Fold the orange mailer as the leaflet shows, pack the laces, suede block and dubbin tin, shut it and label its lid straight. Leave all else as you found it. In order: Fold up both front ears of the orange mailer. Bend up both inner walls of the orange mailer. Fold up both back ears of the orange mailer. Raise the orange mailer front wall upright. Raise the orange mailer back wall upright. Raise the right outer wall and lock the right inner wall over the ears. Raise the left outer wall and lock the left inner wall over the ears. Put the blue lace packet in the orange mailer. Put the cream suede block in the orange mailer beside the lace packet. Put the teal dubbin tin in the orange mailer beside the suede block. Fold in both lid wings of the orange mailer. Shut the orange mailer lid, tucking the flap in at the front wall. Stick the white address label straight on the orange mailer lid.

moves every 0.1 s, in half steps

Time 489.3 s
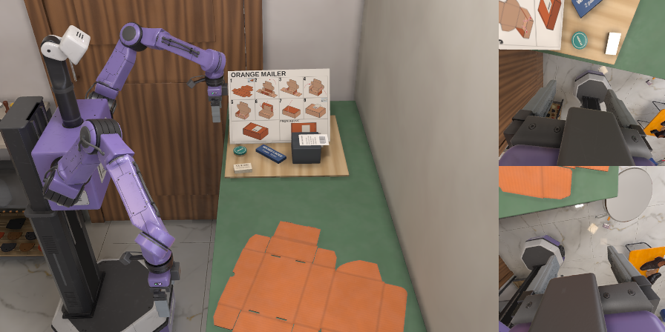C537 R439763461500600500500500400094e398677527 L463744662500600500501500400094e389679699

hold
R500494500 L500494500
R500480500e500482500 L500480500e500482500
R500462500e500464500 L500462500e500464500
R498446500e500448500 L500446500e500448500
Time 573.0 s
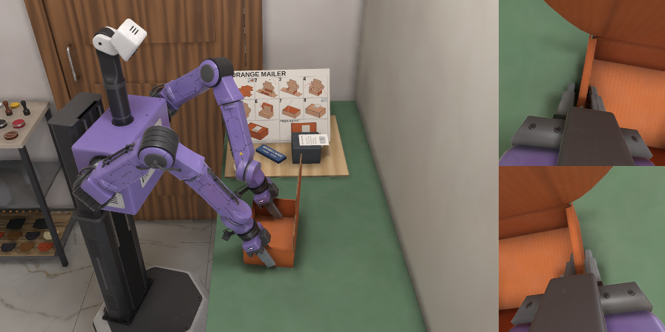C537 R510793518548588492485500401014e440676509 L518794575546589502486510401029e471678618

L507526495498500492505
L508506490488500492500
L508484488478500494500
L506480489480498494500
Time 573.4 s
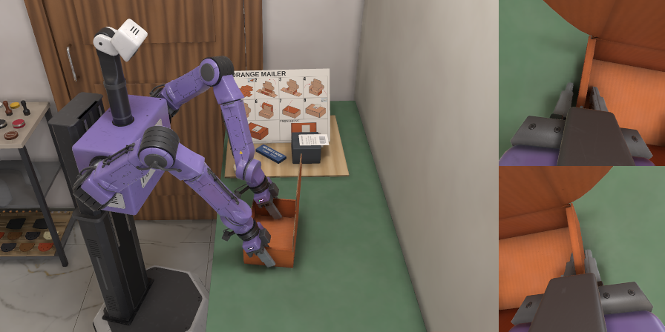C537 R510793518548588492485499401014e440676509 L518793575546589498486505401034e470677619

L507484493
L505492495495500495500
hold
hold
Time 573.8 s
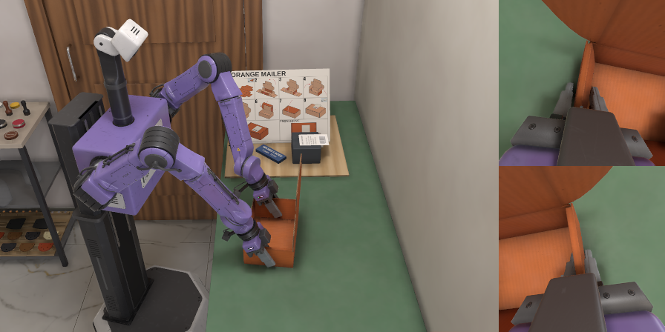C537 R510793518548588492485499401014e440676509 L519791574548588493486500401034e469675620

hold
hold
hold
hold
L506506501
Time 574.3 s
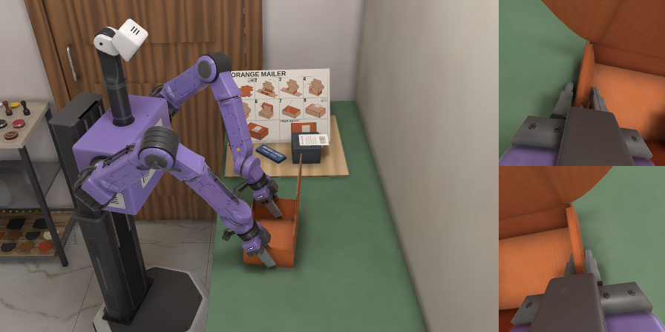C537 R510793518548588492485499401014e440676509 L519791574548587493486500401034e468675620

hold
hold
L506504499
hold
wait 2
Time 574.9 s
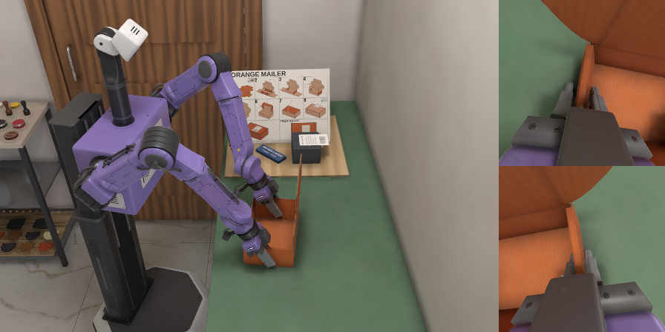C537 R510793518548588492485499401014e440676509 L519791574548587493486500401034e469675620

L504504507510500500490
L503506514516500499486e501504494
L503510516518500498500
L502514512514500499500
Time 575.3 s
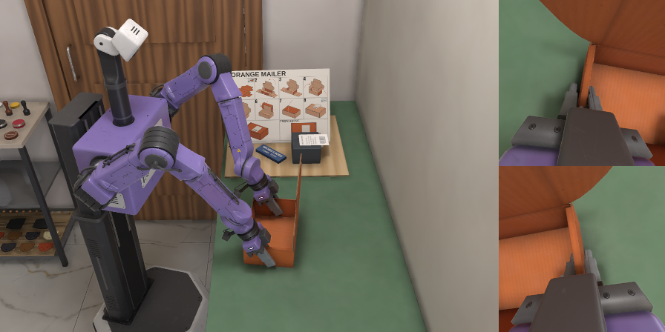C537 R510793518548588492485499401014e440676509 L519792576549587498486506401020e469675619

L504518507
L503522504
L505526503
L505530503502500500500
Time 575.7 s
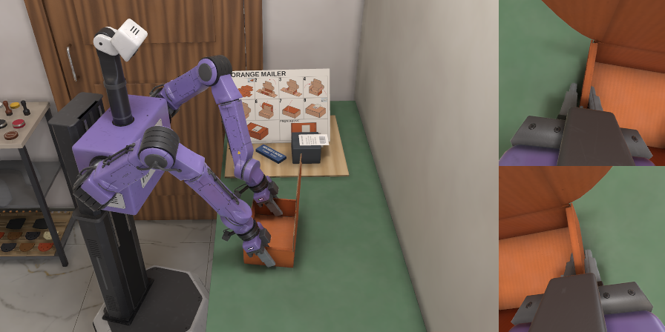C537 R510793518548588492485500401014e440676509 L519793576549587501486509401021e469677618

L505532503
L505532503
L505534503504500497500
L506534501
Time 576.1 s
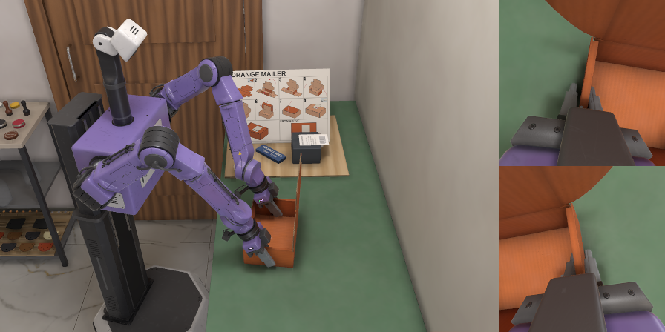C537 R510793518548588492485500401014e440676509 L519794576548588501486509401021e470677618

hold
L508532500503500493500
L508532498
L508532498502500491504
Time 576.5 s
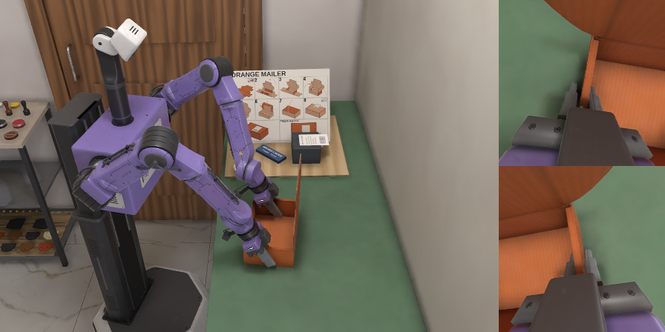C537 R510793518548588492485500401014e441676509 L519794576546589502485510402020e471678618

L507532496
L507532495502500491506
hold
L507528493498500492507
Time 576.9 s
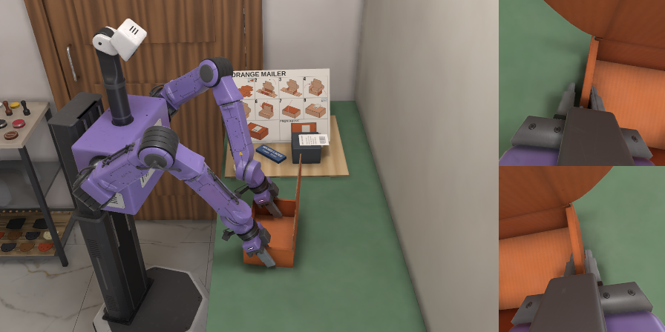C537 R510793518548588492485500401014e440676509 L519794576546589503485511402028e470678618

L506508491487500494500
L505488485477500496500e491478516
L506482489479500496500
hold
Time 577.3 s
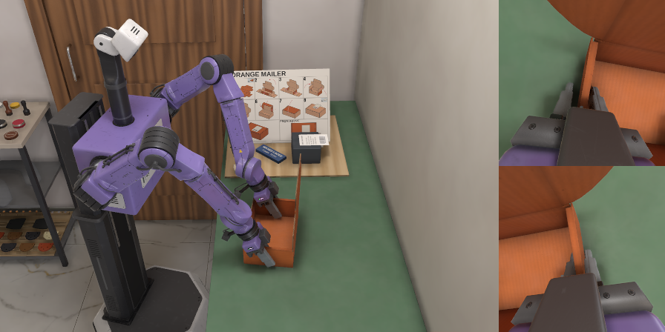C537 R510793518548588492485499401014e440676509 L519793575546589495486502401035e470676620

L505490495
hold
hold
hold
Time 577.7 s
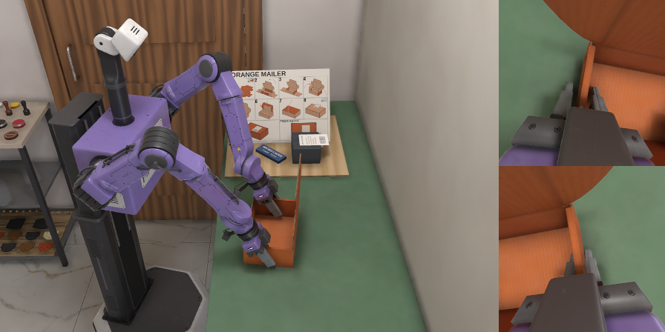C537 R510793518548588492485499401014e440676509 L519791575548588493486500401035e469675620

hold
R508508498499498496520 L504488499499500506500
R508502498 L506470499500500512500
R508496498 L508442498502498520500
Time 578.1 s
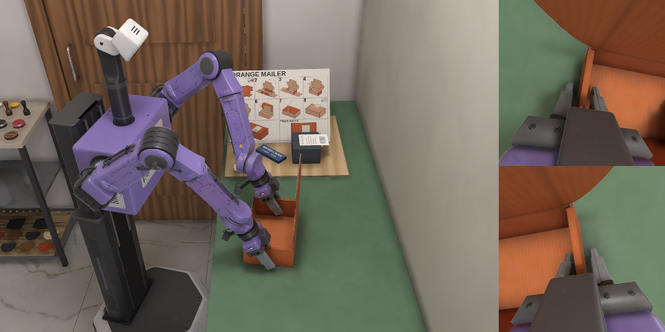C537 R510793518548587492486499401034e440675508 L519788575545589493486500401035e469674623

R508492500 L506424499503500526500e522496591
R506492501e494500489 L504408501504500532500e523504597
Re496500491 L502408502505502534500e521508584
L500432502503502526500e513508555
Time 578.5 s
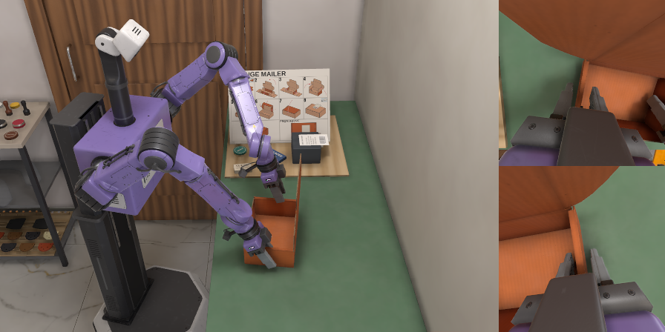C537 R511792518549587492486499401034e439675507 L520774575529595496486500401035e473674638

L498464500
hold
hold
R500500500
hold
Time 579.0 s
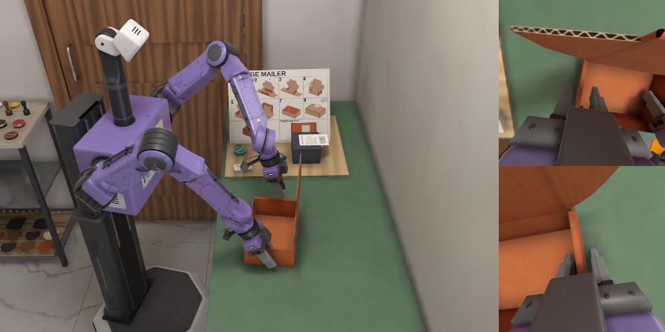C537 R511792518549587492486499401034e439675507 L520771575525597496485500401035e473674641

hold
hold
R498498500 L498500500
L496500501
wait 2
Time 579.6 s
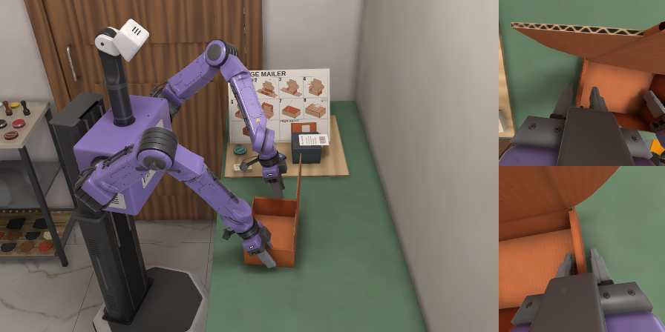C537 R511791518549587492486499401034e439675507 L520771575525597496485500401035e473674641

hold
R488482502504500499500 L497498515500504502500
R474460503507500496503 L490498533503510504500
R452428505511500494500 L483496558504518507500
